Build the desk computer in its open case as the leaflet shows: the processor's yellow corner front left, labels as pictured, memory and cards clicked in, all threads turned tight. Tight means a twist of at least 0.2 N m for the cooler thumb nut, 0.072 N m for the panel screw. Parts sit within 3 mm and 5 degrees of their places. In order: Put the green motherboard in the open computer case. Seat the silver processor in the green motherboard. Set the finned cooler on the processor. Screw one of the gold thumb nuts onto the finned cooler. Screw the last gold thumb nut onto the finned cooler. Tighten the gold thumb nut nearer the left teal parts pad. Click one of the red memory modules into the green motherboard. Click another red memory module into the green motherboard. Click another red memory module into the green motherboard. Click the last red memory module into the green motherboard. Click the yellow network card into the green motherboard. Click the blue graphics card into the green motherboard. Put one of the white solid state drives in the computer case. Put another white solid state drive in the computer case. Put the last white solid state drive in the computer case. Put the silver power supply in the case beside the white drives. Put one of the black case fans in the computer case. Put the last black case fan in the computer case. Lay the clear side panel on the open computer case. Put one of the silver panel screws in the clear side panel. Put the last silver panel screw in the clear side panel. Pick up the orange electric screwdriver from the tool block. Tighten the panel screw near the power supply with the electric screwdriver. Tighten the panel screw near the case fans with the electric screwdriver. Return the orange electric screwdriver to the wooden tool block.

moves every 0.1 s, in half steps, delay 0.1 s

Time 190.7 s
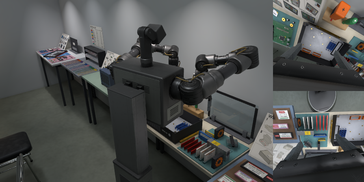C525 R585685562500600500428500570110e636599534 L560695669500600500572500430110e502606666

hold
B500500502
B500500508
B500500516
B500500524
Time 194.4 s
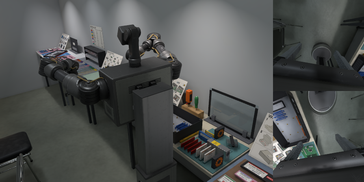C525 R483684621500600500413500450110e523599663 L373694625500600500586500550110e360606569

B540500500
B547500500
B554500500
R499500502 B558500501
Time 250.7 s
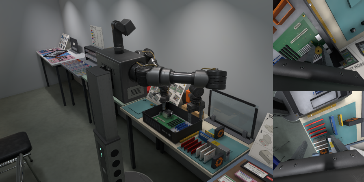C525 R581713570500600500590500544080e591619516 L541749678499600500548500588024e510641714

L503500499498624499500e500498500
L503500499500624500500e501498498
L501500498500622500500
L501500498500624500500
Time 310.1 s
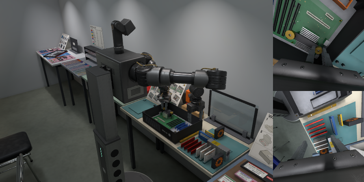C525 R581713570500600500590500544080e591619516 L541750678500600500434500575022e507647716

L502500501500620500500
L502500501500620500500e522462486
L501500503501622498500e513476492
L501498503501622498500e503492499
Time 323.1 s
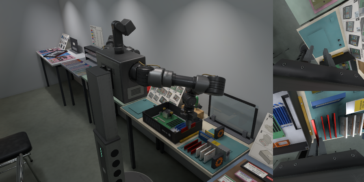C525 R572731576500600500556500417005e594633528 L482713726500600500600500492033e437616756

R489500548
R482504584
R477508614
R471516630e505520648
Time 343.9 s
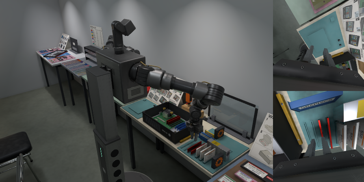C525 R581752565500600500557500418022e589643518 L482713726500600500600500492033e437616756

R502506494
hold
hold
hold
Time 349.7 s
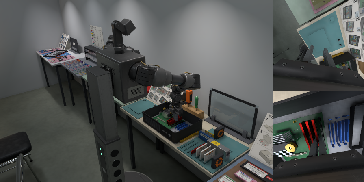C525 R561759642500600500556500417005e580655596 L482713726500600500600500492033e437616756

R500510500
hold
hold
hold
R500510500
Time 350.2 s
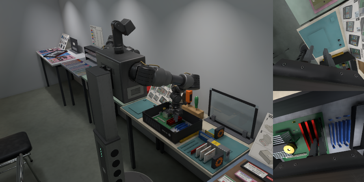C525 R561759642500600500556500417005e580656596 L482713726500600500600500492033e437616756

R500516500
R500520500
R500524500
hold
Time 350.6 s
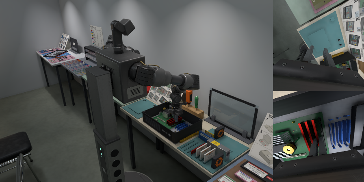C525 R560760642500600500556500417006e580656596 L481713726500600500600500492033e437616756

hold
R500518500
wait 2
R500510500
R500502500
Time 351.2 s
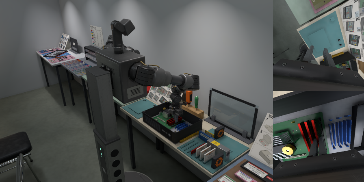C525 R561760642500600500556500417005e580657596 L481713726500600500600500492033e437616756

R500498500
R500494500
hold
hold
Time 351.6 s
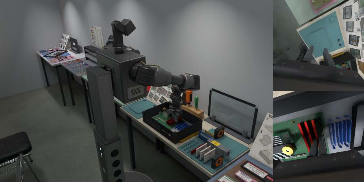C525 R561760642500600500556500417005e580657596 L482713726500600500600500492033e437616756

hold
hold
R500500500
R500502500
R500502500
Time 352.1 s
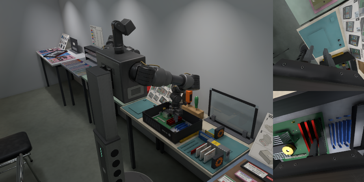C525 R561760642500600500556500417005e580657596 L482713726500600500600500492033e437616756

hold
hold
R500500500500500500510
R500500500500500500505
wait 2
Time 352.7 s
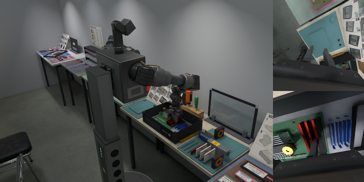C525 R561760642500600500556500417011e580657596 L482713726500600500600500492033e437616756

hold
hold
hold
hold
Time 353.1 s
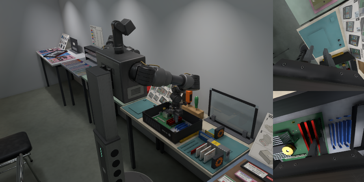C525 R561760642500600500556500417010e580657596 L482713726500600500600500492033e437616756

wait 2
R500484500
R501466496
R507444478
R513434451500500500512
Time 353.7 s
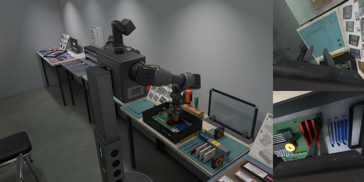C525 R561756642500600500556500417011e581655595 L482713726500600500600500492033e437616756

R526440414
R533450385e553456396
R538458371e548456381
R537460369
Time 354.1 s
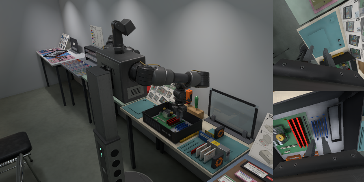C525 R567743620501600501556500417022e593643574 L482713726500600500600500492033e437616756

R538468367
R538476367
R538498367
R537516369499498502500e490490364
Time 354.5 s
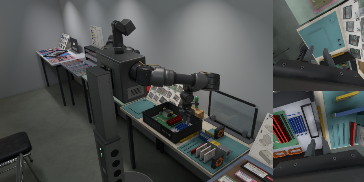C525 R574738597500600501556500417022e597639553 L482713726500600500600500492033e437616756

R536534370
R536542370
R533546378
R531546389
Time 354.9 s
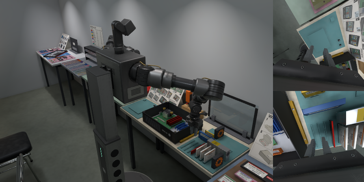C525 R582745571499600500557500418022e593639525 L482713726500600500600500492033e437616756

R521544425
R511536462
R504522491
hold
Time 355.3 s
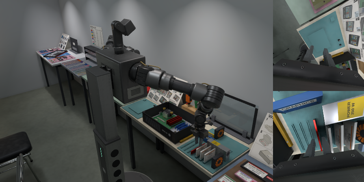C525 R586754557499600500557500418022e587642512 L482713726500600500600500492033e437616756

hold
hold
hold
R497506498
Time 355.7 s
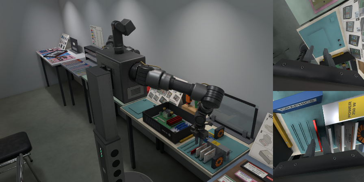C525 R586754557500600500557500418022e587642512 L482713726500600500600500492033e437616756

R494512498
R496516499
R498518499
R500524500e504508512
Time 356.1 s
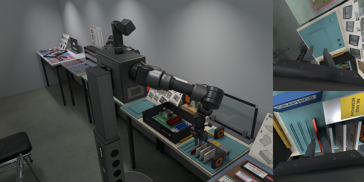C525 R585757557500600500557500418022e587643513 L482713726500600500600500492033e437616756

R500528500
R500522500
R498514499500502500500
R500506500
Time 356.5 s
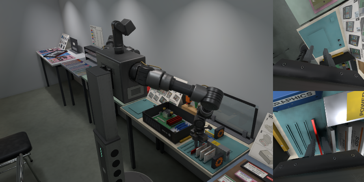C525 R585761557499600500556500417022e588645515 L482713726500600500600500492033e437616756

hold
hold
R500500500500500500478
hold
hold
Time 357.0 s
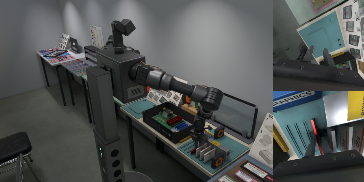C525 R585762557500600500556500417022e588646515 L482713726500600500600500492033e437616756

hold
hold
hold
hold
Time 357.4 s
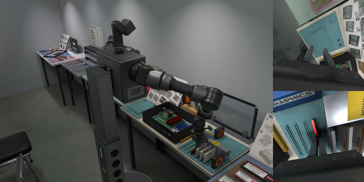C525 R585762557500600500556500417005e588646515 L482713726500600500600500492033e437616756

hold
R500462500
R500426500
R500406500
R497406501
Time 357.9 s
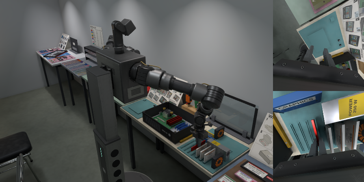C525 R585750557500600500556500417005e587639511 L482713726500600500600500492033e437616756

R499406502
R502414501
R500444500
hold
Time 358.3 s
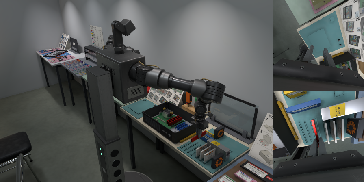C525 R585735557500600500556500417005e586632506 L482713726500600500600500492033e437616756

hold
hold
R494500523e514496529
R488498550
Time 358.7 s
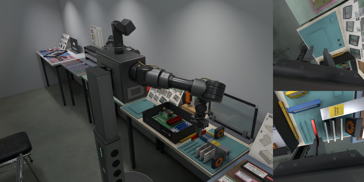C525 R585734557500600500556500417005e586631506 L482713726500600500600500492033e437616756

R479498589
R470500617
R464500637
R464500640e533512656
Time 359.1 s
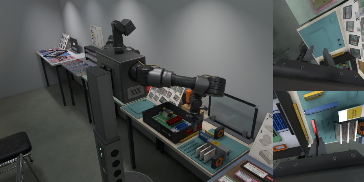C525 R580734576500600500556500417005e593632522 L482713726500600500600500492033e437616756

R464508637
R466518634
R463532634
R466540631
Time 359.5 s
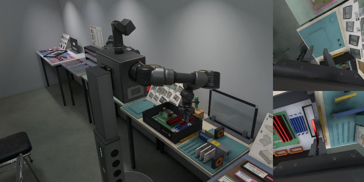C525 R572737608499600499556500417005e596638561 L482713726500600500600500492033e437616756

R467546629
R467546625e457540625
R471552608e455536607
R478558584
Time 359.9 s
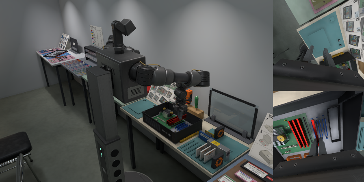C525 R565746631499600499556500417005e591645581 L482713726500600500600500492033e437616756

R489554545
R497542515
R504524498
R502508497501500498500
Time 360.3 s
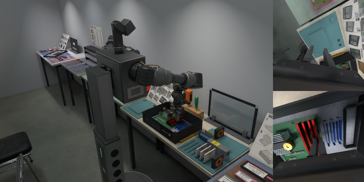C525 R563756639500600500556500417005e584652593 L482713726500600500600500492033e437616756

hold
hold
hold
R501508498
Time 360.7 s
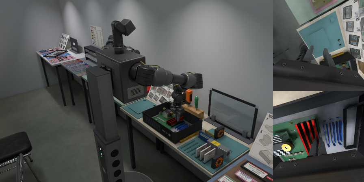C525 R563756639500600500556500417005e583653592 L482713726500600500600500492033e437616756

R501514498
R499516497
R498512499
R500510500
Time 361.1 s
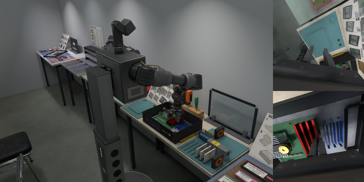C525 R563759639500600500556500417005e583655593 L482713726500600500600500492033e437616756

R500508500
R502506501
hold
hold
R502510501
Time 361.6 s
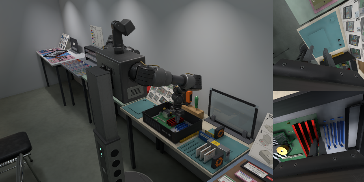C525 R563760639500600500556500417005e582655593 L482713726500600500600500492033e437616756

R502516501
R503520499
R503524499
hold
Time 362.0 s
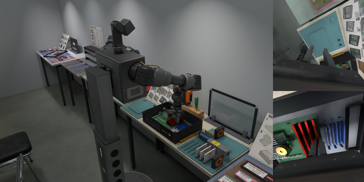C525 R563760639500600500556500417006e582656593 L481713726500600500600500492033e437616756

hold
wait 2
R502510501
R502504501
R502498501
